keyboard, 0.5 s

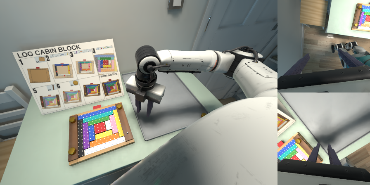R 22 445 291, -1 100 0, 90 1 -45, 35. L -439 218 -149, 0 100 0, 82 0 57, 128. Base. Head -34 48. Camera 524, 0 74 67, 100 0 0

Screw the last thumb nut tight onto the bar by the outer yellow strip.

R> d119 w7 q18 x3
